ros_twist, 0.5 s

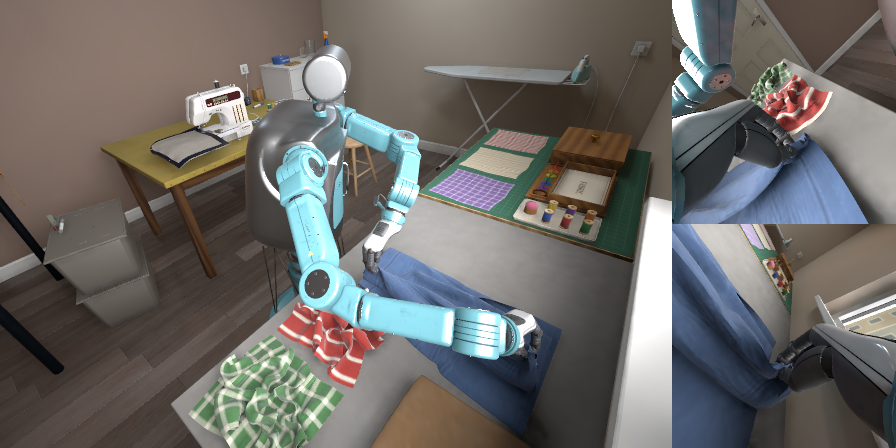R 586 -530 864, 38 -4 -92, 62 75 22, 0, tips 11 50 120, 23 54 125, 2 59 125. L 285 -275 836, -3 -9 -99, 52 85 -10, 0, tips 16 -42 123, 21 -55 126, 4 -51 124. Base. Camera 318 -936 1461, -16 80 -58, 99 14 -7

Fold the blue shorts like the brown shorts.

right_twist: {linear: {x: -0.037, y: -0.064, z: -0.041}, angular: {x: 0.02, y: -0.07, z: 0.09}}
right_gripper: {position: 0.000}
right_thumb: {thumb_x: 0.000, thumb_y: 0.000, thumb_z: 0.000}
right_index: {index_x: 0.000, index_y: 0.000, index_z: 0.000}
right_middle: {middle_x: 0.000, middle_y: 0.000, middle_z: 0.000}
left_twist: {linear: {x: -0.013, y: -0.020, z: -0.023}, angular: {x: -0.16, y: -0.08, z: 0.07}}
left_gripper: {position: 0.000}
left_thumb: {thumb_x: 0.000, thumb_y: 0.000, thumb_z: 0.000}
left_index: {index_x: 0.000, index_y: 0.000, index_z: 0.000}
left_middle: {middle_x: 0.000, middle_y: 0.000, middle_z: 0.000}
cmd_vel: {linear: {x: 0.000, y: 0.000}, angular: {z: 0.000}}
